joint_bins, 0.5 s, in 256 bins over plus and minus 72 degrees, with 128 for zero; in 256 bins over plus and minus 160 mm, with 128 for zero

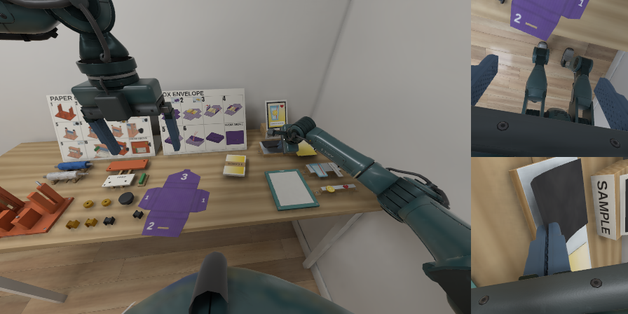R joints 57 38 -52 77 -137 64 -58, 669 -279 78, 62 1 -78, 78 -2 62, 1. L joints 134 37 -110 107 -55 89 -117, 392 142 313, 0 0 -100, 0 -100 0, 110. Torso joints 404. Base. Camera 114 -10 502, 76 -9 -64, -11 -99 0

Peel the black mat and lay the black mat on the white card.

135 127 129 126 131 134 125 1 128 128 128 128 128 128 128 255 128 128 128 128
